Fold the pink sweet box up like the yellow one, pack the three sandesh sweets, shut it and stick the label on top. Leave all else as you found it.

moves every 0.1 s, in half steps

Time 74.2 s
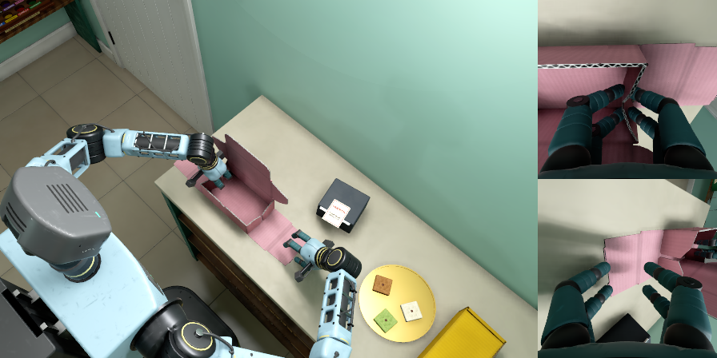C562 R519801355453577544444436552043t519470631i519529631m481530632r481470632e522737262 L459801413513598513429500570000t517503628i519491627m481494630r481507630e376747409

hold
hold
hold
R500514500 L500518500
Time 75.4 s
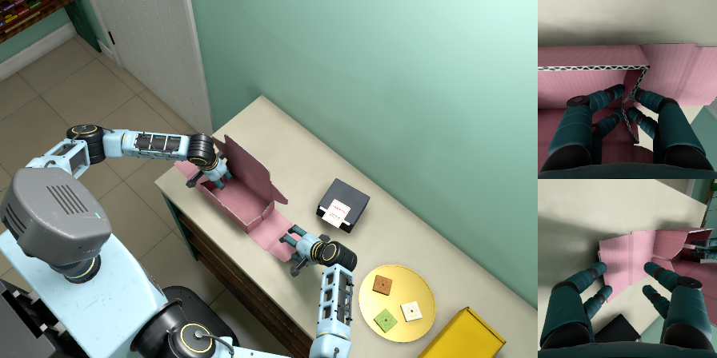C562 R515797358454577544443436552048t519465631i519529631m481530632r481470632e523736263 L460802413513598514429500570000t517503628i519491627m481494630r481507630e376747409

R475456527t500507499i500493499m500492498r500507498
R470460532t500509499i500491499m500491498r500509498
R465466536t500511499i500492498m500492498r500509498
R459474540t500511499i500493499m500494499r500507499
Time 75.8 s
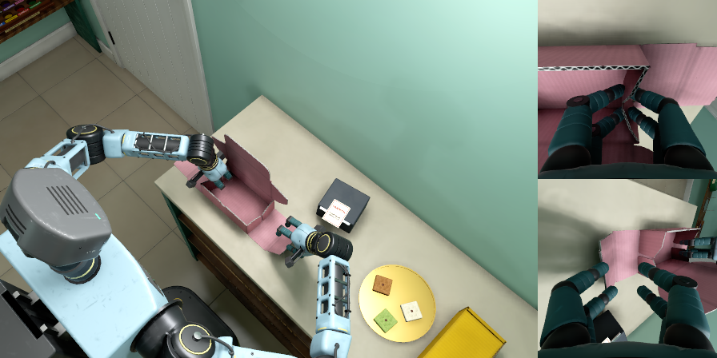C562 R511790362454578543443437553034t519471630i519521629m481521629r481479629e524734264 L460802413513598514429500570000t517503628i519491627m481494630r481507630e376747409

R463484537t500502501i500508501m500508501r500492501
R495496506m500510502r500490502
R530510473t499493502
R555532450t499494502 L500522500
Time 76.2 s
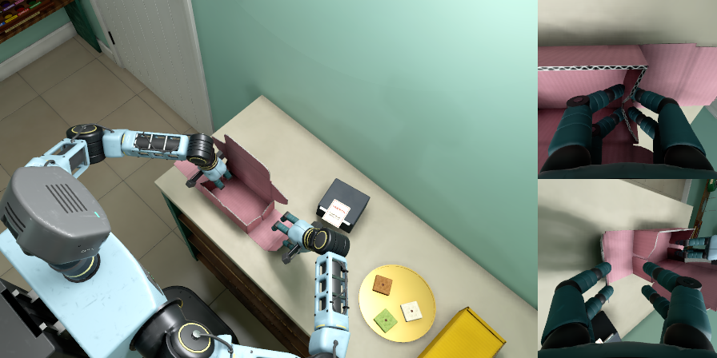C562 R511789362454577544443436552042t518470631i519529631m481529631r481471631e524734265 L459802413513598513429500570000t517503628i519491627m481494630r481507630e376747409

R558550449t499496501
R542570463t500499500
R524580479t501501499
R503564499e495516513
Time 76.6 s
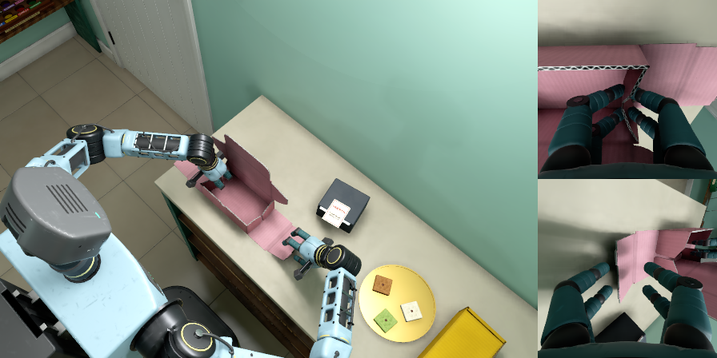C562 R518799356453576544444435552044t518469631i519529631m481530631r481470631e522736262 L460802413513598513429500570000t517503628i519491627m481494630r481507630e376747409

R492536512e499510515
R489512512
hold
hold
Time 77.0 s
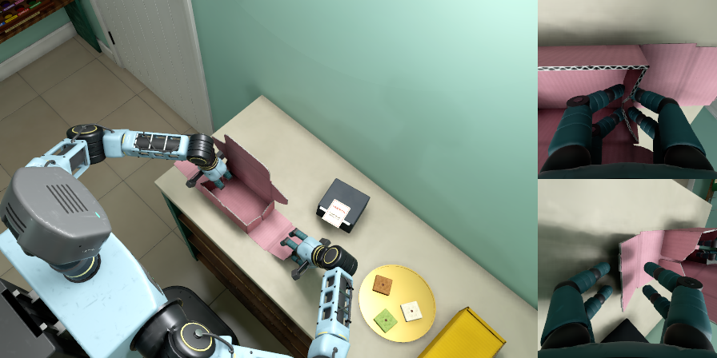C562 R517804357453577544444436552044t519470631i519529631m481530631r481470631e522738263 L460802413513598513429500570000t517503628i519491627m481494630r481507630e376747409

hold
R488502514
R475504526500498500500
R464506535
R464502535
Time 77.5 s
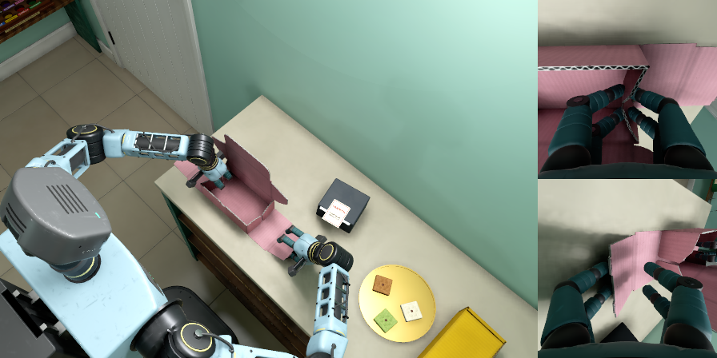C562 R514804360453577544443436551044t519470631i519529631m481530631r481470631e522739266 L460802413513598513429500570000t517503628i519491627m481494630r481507630e376747409

R472490528
R481474519
R486466513
R487462511
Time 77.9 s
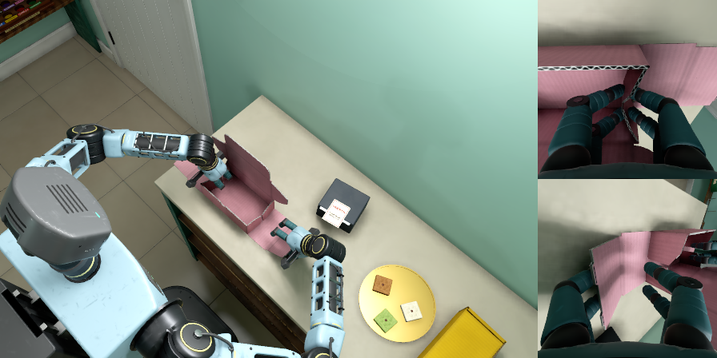C562 R509801364453577544443436551044t519470631i519529631m481530631r481469631e522739268 L460802413513598513429500570000t517503628i519491627m481494630r481507630e376747409

R485456515
R482452518503500499500
R476448519507500499500t499501500r500501500
R474452520512500499500
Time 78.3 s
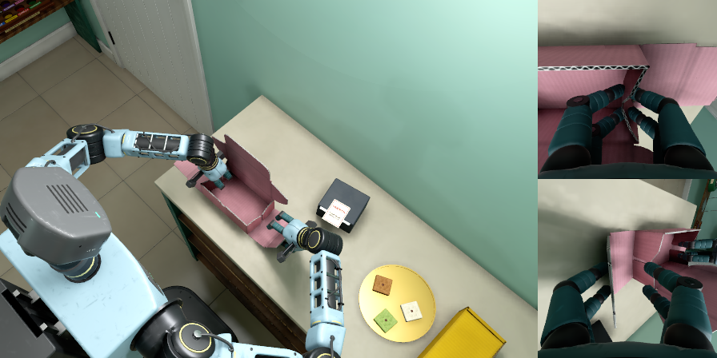C562 R506793367454576545443435551044t519469631i519529631m481530631r481469631e523737267 L460802413513598513429500570000t517503628i519491627m481494630r481507630e376747409

R481466515
Rr500502499
R498496504502500501500
Rr500502499
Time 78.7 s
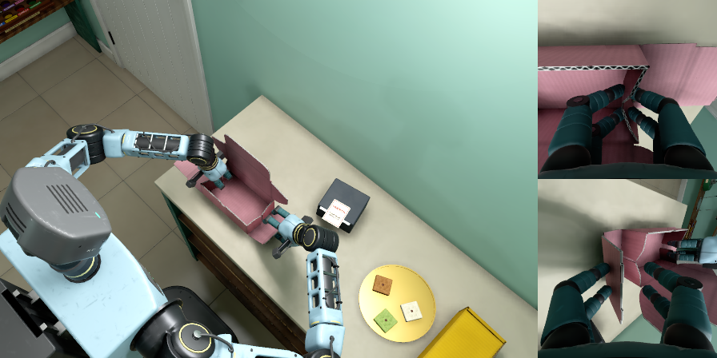C562 R504788368454574548443433548044t518470631i519529631m481530631r481469631e523736267 L460802413513598513429500570000t517503628i519491627m481494630r481507630e376747409

hold
R498498504502500501500t501501500r500502500
R486484513509498500500
R472470524519498503500
R460462533526498507500r500502500e497502496
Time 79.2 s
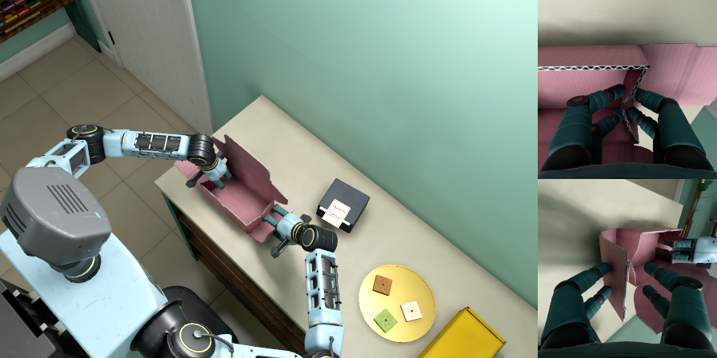C562 R502786370453572551443431544043t519470631i519529631m481530631r481470631e523736266 L460802413513598513429500570000t517503628i519491627m481494630r481507630e376747409

R456462538530496511500t500500501
R454468541531496518500
R454478541529494522500
R486490513520496522500t500503500r500507500
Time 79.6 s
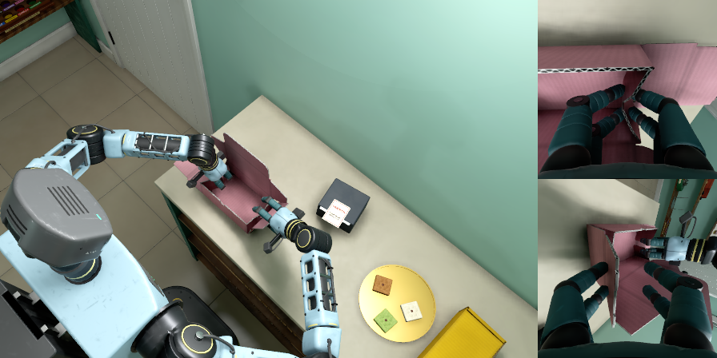C562 R495780376447558562448420531045t519468632i519529631m481530631r481466631e522739267 L460801413513598514429499570000t517504628i519491627m481495629r481508630e376747409

R534498470510496519500r500508500
R572506436505498516500t499503499r500508500
R587512423503498513500r500507500
R591520421501498512500t500500499r500506500
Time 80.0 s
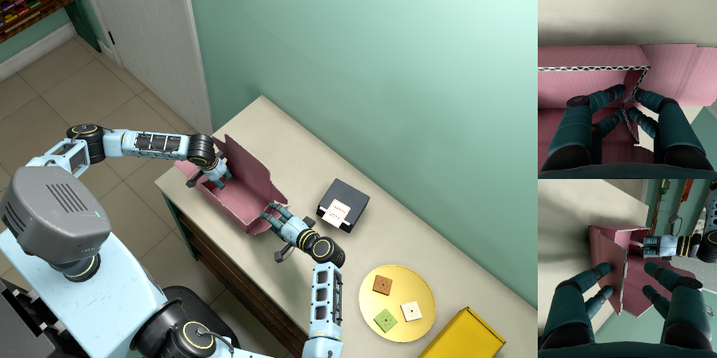C562 R504780368441549563456414526042t518471631i519529631m481530631r481472631e520739260 L460802413513598514429500570000t517504628i519491627m481495629r481508629e376747409

R587528423499500511500t500499500r500501500e497490467
R582546430499500511500r500497500e497498480
R572558438500500509500
R549548458
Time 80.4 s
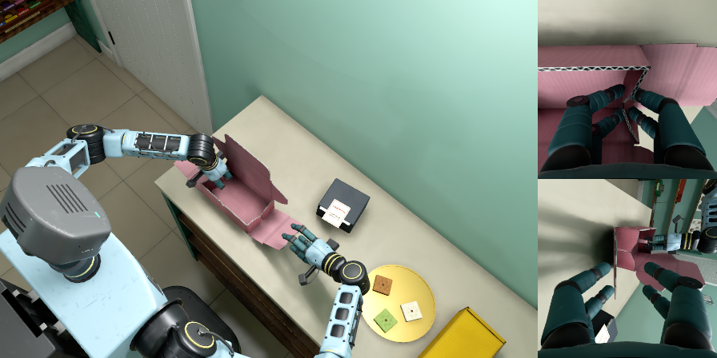C562 R518786356437546563461411526043t518470631i519529631m481530631r481472631e520739256 L460802413513598514429500570000t517504628i519491627m481495629r481508629e376747409

hold
Rr500499500
hold
hold
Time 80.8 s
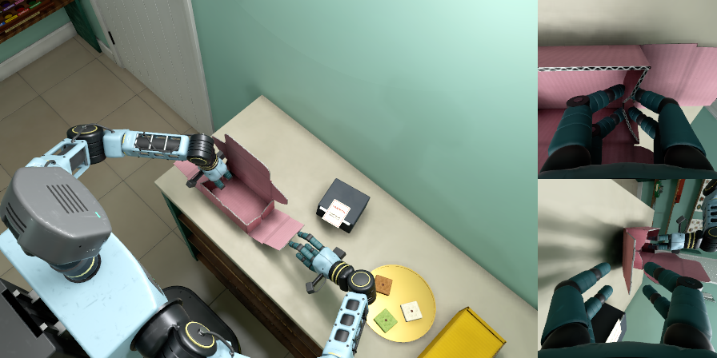C562 R521789353437545563462411526043t518470631i519529631m481530631r481470631e519740256 L460802413513598514429500570000t517504628i519491627m481495629r481508629e376747409

R504524500495500497500
R505548498492500494500
R504564502488500494500
R496564507489500494500
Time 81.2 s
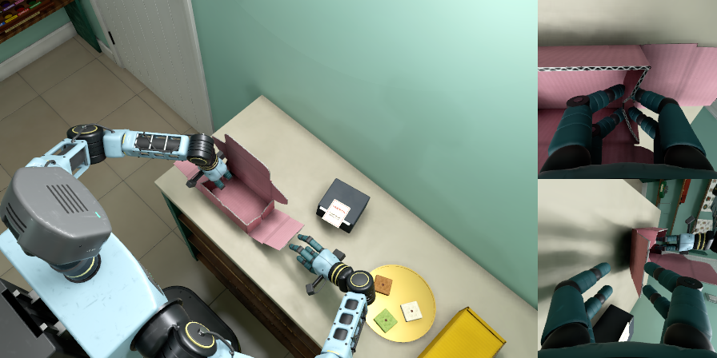C562 R521796352438549561460413529043t518470631i519529631m481530631r481470631e519742258 L460802413513598514429500570000t517504628i519491627m481495629r481508629e376747409

R482546522494500499500
R465528536500500504500
R455508544503500508500
R448498548505500507500
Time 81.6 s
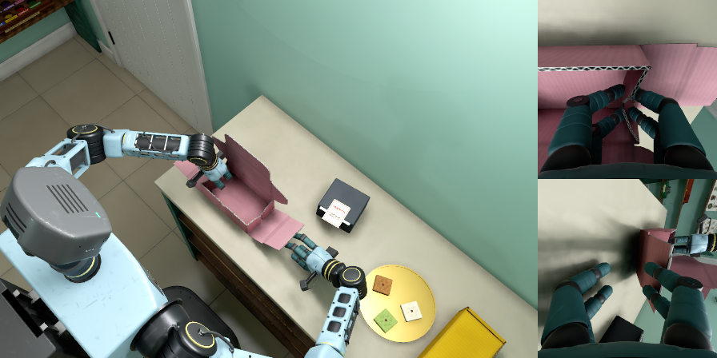C562 R517802357437549560462413530043t518470631i519529631m481530631r481470631e517746263 L460802413513598514429500570000t517504628i519491627m481495629r481508629e376747409

R448494548506500505500e495512518
R450492548506500505500e495510518
R450492548506500505500e494512520
R451490547506500505500e492514520
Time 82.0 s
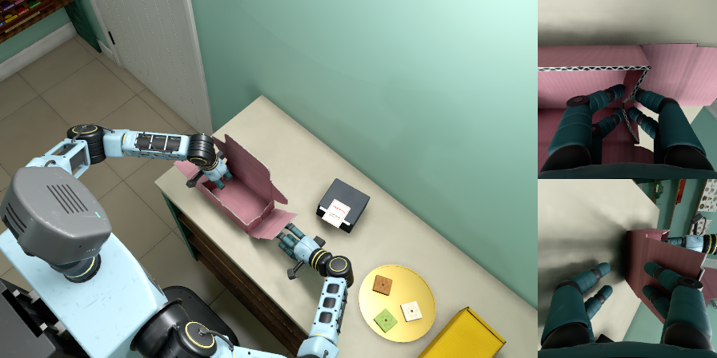C562 R508800365435544562465410527043t518470631i519529631m481530631r481470631e516748266 L460802413513598514429500570000t517504628i519491627m481495629r481508629e376747409

R453484543508500502500e493510514
R456474538509500500500
R457464534508500497500
R457458534509500496500
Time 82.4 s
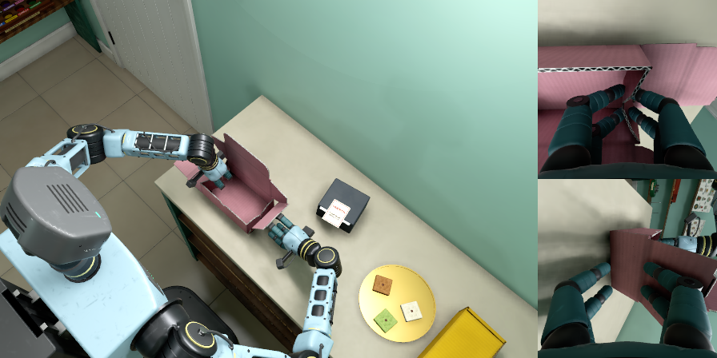C562 R500796372435541564465409523042t518470631i519528631m481526631r481470631e515749268 L460802413513598514429500570000t517504628i519491627m481495629r481508629e376747409

R454460537508500493500i500502501m500505501
R453470539507500490500m500506501 Li500523487
R461486532496500482500i500503501m500507501
R471504526481502472500i500504501m500507501
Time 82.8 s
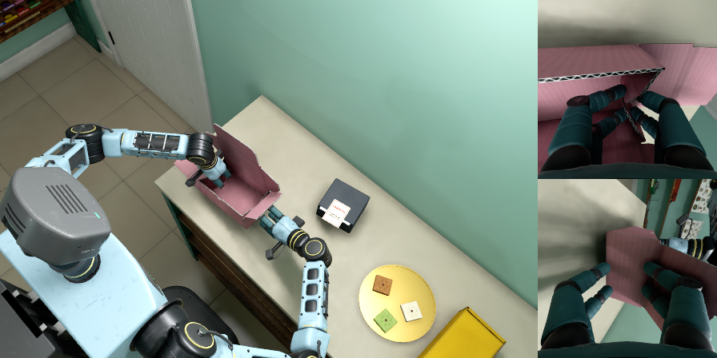C562 R494790377437541566461410519043t518470631i519529630m481529631r481470631e516749268 L459801414513598514428499570000t517505629i519492626m481497628r481511630e376747409

R477516522468506466500
R476522524464506461500e533454537
R474524525462506460500
R472528528460506459500i500500502 Li500520489m500523484r500464478
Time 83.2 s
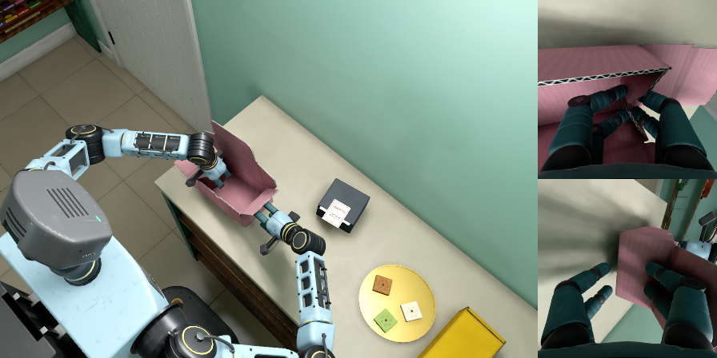C562 R494791377447559561449420532045t518470631i519531630m481532631r481470631e521742271 L459801414512598514428498570000t517506629i519494626m481499627r481513631e376747409

R470532532459508458500m500503501
R472532533458508456500m500506502
R470532532459508454500i500510504m500511503
R472534533461506453500i500516505m500517504
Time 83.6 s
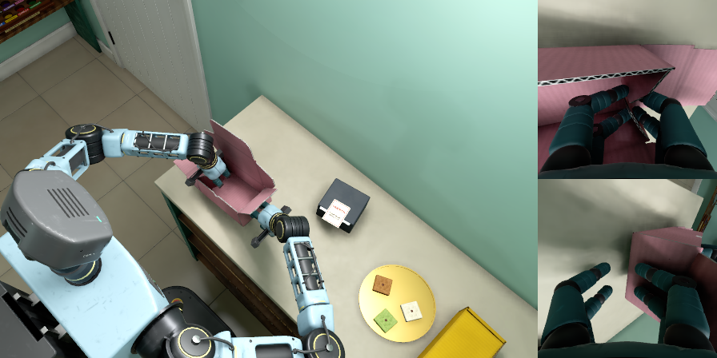C562 R493795378466581548435443550029t518470631i519516627m481516628r481470631e523737279 L459801414511598514428498570000t517508630i519495625m481501627r481514631e376747409

R473534531461506453500i500522506m500524504
R475532527466508453500i500527506m500529504
R477530527468510452500i500531506m500533504
R500500504501500503500i500532504m500534503 L501502503500500500500t502476487i500514492r500459475
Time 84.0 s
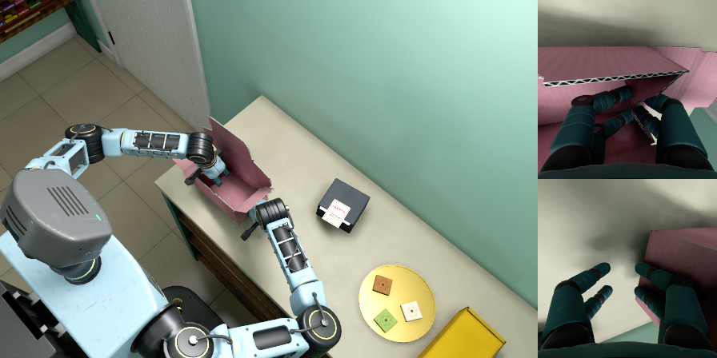C562 R492799379488593536427468560033t518470631i519519630m481520630r481470631e522736289 L458801415511598515428497570000t517511631i519500623m481505624r481519633e375747409

Ri500531502m500532501 Li500512494m500516488
R501490503507496517500i500531501m500533500
R494494503499498502500i500527499m500529499 L506502492
R489496503i500525498
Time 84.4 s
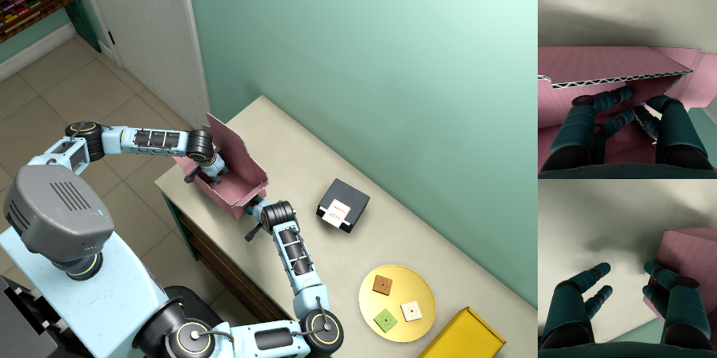C562 R493798380480590539429459558043t518470631i519530633m481530631r481470631e523736285 L457801417510598515428497569000t517512631i519500623m481505625r481519633e375746410

R489498503m500525499
R496500500 L506504489
R500502496i500521498 L506504489
R504502493m500522500 L505504491
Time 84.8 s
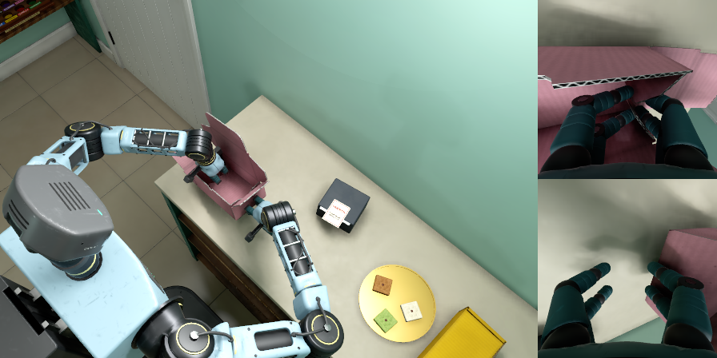C562 R494798379481590538429460558048t518470631i519534632m481534631r481470631e523736284 L457801417511598515428498569000t517512631i519500623m481505625r481519633e374746410

R508502488501498503500i500517498m500519500
R515504483503498506500i500513499m500517500
R522504475506498510500i500509499m500514499 L504506493500500500500
R526504471505496512500i500504499m500511499
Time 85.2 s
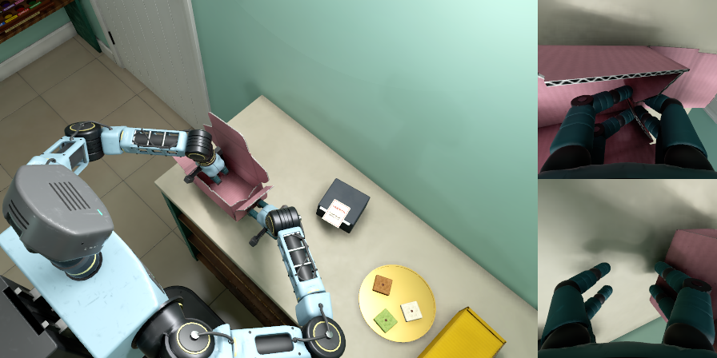C562 R496799376478589540429457557058t518470631i519545631m481541632r481470631e524736280 L457801416511598514428498570000t517510631i519499623m481504625r481517633e375746410

R530504468507496513500i500499500m500506499
R532504469506496514500i500489501m500502500 L499508497t502477487i500514492m500518486r500460476
R536506465506498514500i500486500m500498500
R545506456506498519500i500487500m500494500
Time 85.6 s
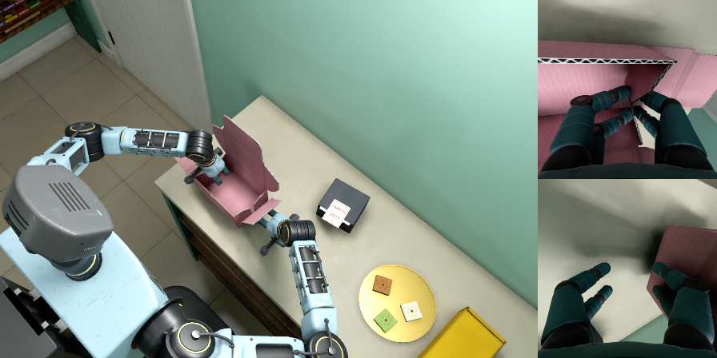C562 R501799370470585542432450553052t518470631i519538631m481545632r481470631e524735273 L457801416511598515428498569000t517509631i519497624m481503625r481515633e375746410

R555506450507498522500m500492500 Lt502478488i500516491m500520486r500462477
R563508445508498524500m500489500
R563506445507498522500m500490500
R563504445503498515500
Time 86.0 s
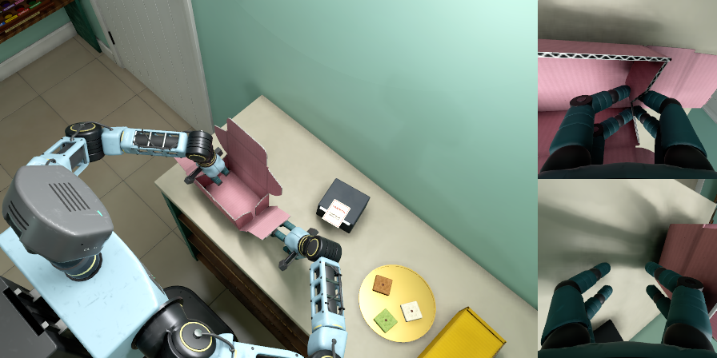C562 R511800362458579545439439550044t518470631i519531631m481534632r481470631e524735264 L458801416511598515428497569000t517509631i519497624m481503625r481515633e375746410

R561500444 Li500517490m500521485
R561500444498500504500
R553500451e502484479
R534500468 Li500518489
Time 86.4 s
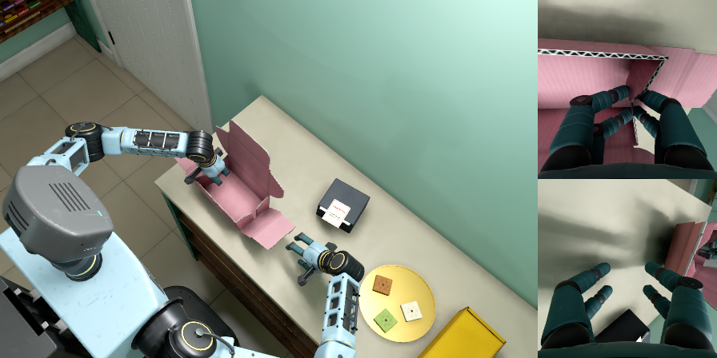C562 R522801352455577545441436550044t518470631i519531631m481531632r481470631e523733259 L458801416511598515428497569000t517509631i519497624m481502625r481515633e375746410

hold
hold
hold
hold
hold
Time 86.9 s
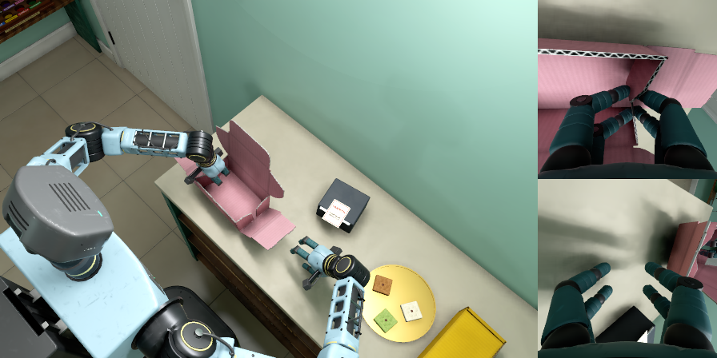C562 R524801350455577545441436550044t518470631i519531631m481531632r481470631e524732258 L458801416511598515428497569000t517509631i519497624m481502625r481515633e375746410

hold
R496498500
Lt501479489i500519488m500521484r500463478
hold
R498500499 Li500520487
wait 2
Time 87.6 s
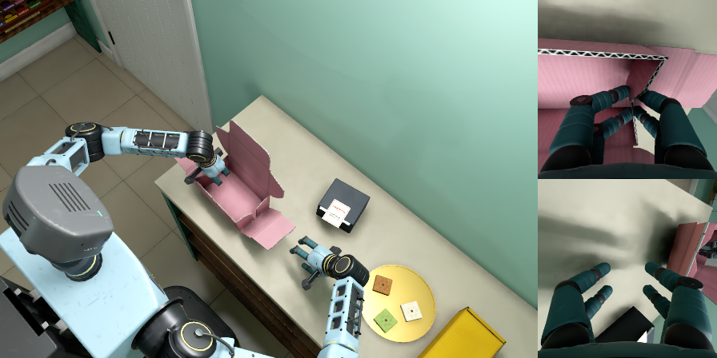C562 R524800350455577545441436550044t518470631i519531631m481531632r481470631e524732258 L458801416511598515428497569000t517509631i519497624m481503625r481515633e375746410

R489492499503502504500 L501512498498504499500
R479486501507506508500 L502514496498506499500
R473480500511508513500 L503518495498508499500
R470480500513508514500 L504520493497508501500t502479489i500520486m500521485
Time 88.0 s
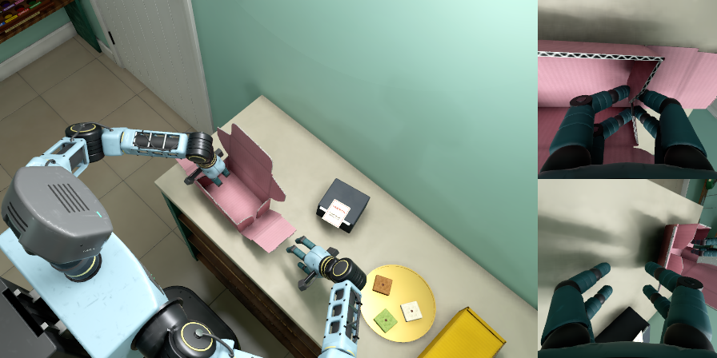C562 R521799350453574549445433550044t518470631i519531631m481531632r481470631e523731256 L458801415512598516430497571000t517509631i519497624m481502625r481515633e375746410

R470478500513508514500 L504522493497508501500
R470480502513508514500 L503522495496508500500
R470478502513508514500 L503520495496510500500t502477487i500516491m500520486r500461475
R471480503512506511500 L502520496496510500500
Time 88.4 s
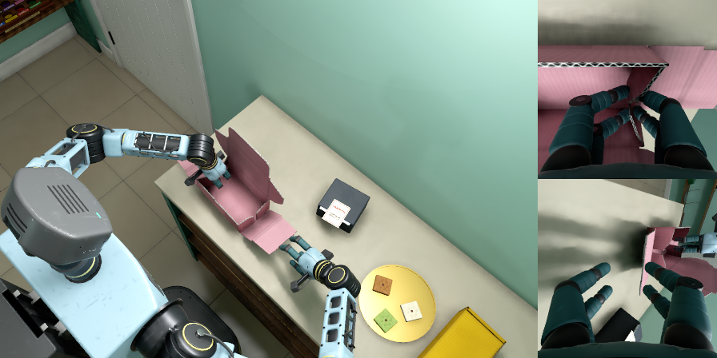C562 R515794350450565558454424546044t518470631i519531631m481531632r481470631e522731251 L459802414512598515434497575000t517508631i519496624m481501626r481515633e376747409

R479486501507504508500 L501520498
R489492503504502505500
hold
R499500502
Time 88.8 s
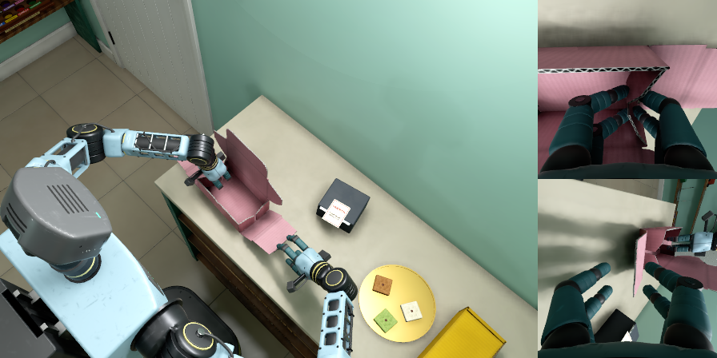C562 R513793351449562560457421545044t518470631i519531631m481531632r481470631e521731250 L459802414512598514435497576000t517508631i519495625m481500626r481514632e376747409

hold
hold
R482502522 L499518502
R464504544 L499520502
R448502561498500499500 L499522502
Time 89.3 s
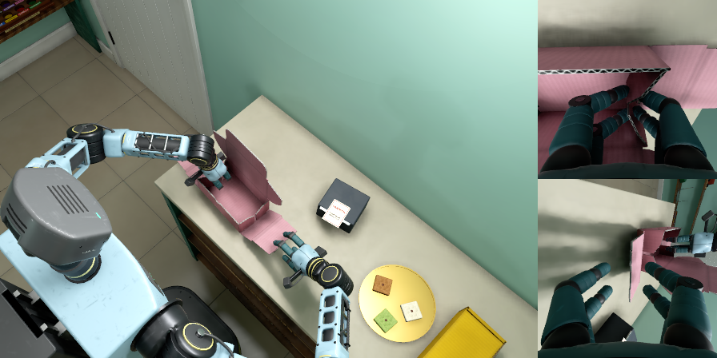C562 R510793355449562560457421544044t518470631i519531631m481531632r481470631e522732251 L459803414512598514435497576000t517508631i519495625m481500626r481514632e376747409

R447496563497500496500
R456482549498500495500
R468468535498502495500
R475460527499502493500e511482510
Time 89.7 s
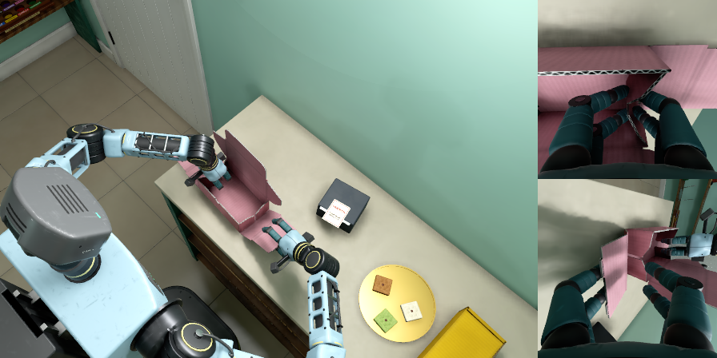C562 R503790362451564559455423546044t518470631i519531631m481531632r481470631e522734257 L459803413513598514435497576000t517508630i519495625m481500626r481514632e376747409

R475460526500500491500
R475460527501500489500
R474462529501500489500
R470466532501500489500
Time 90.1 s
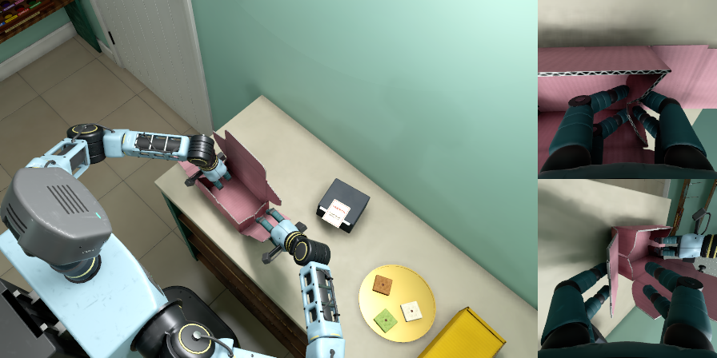C562 R498783367455567560450426545044t518470631i519531631m481531632r481470631e524731259 L459803413513598514435497576000t517508630i519495625m481500626r481514632e376747409

R469472534500500491500
R468476535500500491500
R467478537500502491500
R466482539499502493500
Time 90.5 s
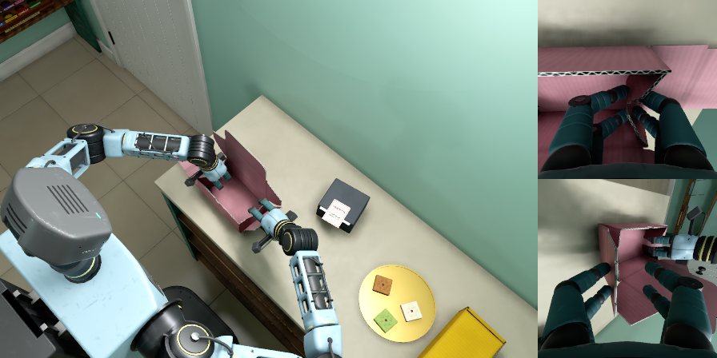C562 R493779373459569560446429545044t518470631i519531631m481531632r481470631e525731264 L459803413513598514435497576000t517508630i519495625m481500626r481514632e376747409

R464486540499502493500
R464490540498500495500
R466492539498500495500
R476496528
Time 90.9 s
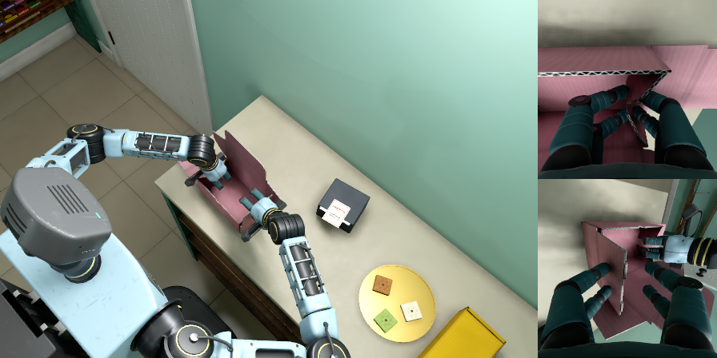C562 R487777379462571559444431546044t518470631i519531631m481531632r481470631e525732272 L459803413513598514435497576000t517508630i519495625m481500626r481514632e376747409

R487498516r500501499
Rr500501500
Rt500499500
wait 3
R501502503
R503504504t500501500
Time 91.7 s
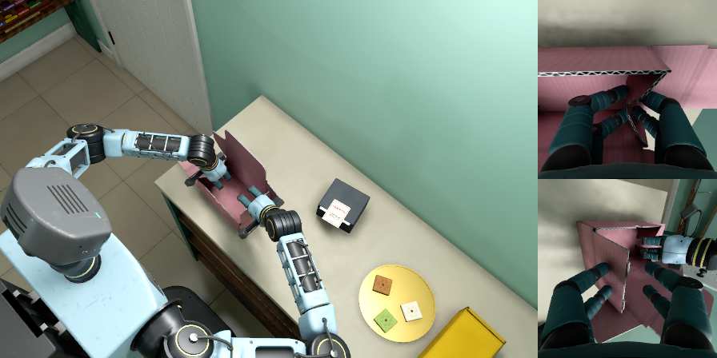C562 R486777380462571560444431546045t518469631i519531631m481531632r481470631e525732274 L459803413513598514435497576000t517508630i519495625m481500626r481514632e376747409

hold
hold
hold
R488500514496500498500
R477500527494502495500e500494538
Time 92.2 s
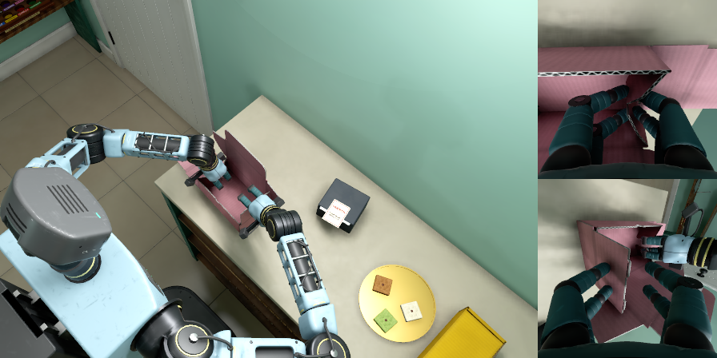C562 R486777381463571559444432547044t518470631i519531631m481531632r481470631e525733274 L459803413513598514435497576000t517508630i519495625m481500626r481514632e376747409

R469506534490502493500e497498553
R468512535489502490500 L496522503
R472520533488502492500
R475526530489502490500
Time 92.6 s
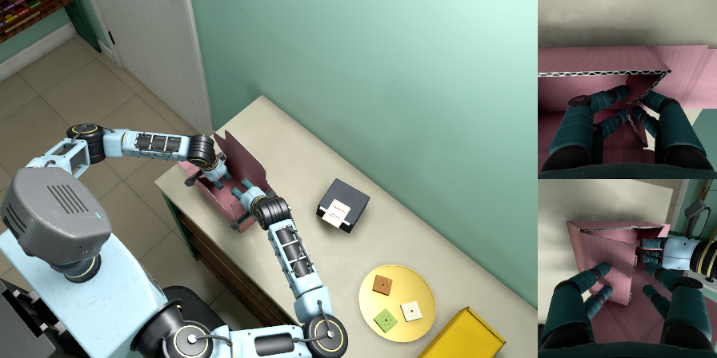C562 R482778385466576556441437551045t518470631i519531631m481531632r481470631e524733284 L459803413513598515435497576000t517508630i519495625m481500626r481514632e376747409

R479532527491504491500t501500500
R484530519493502492500
R504506497504500505500
R526482471517496515500
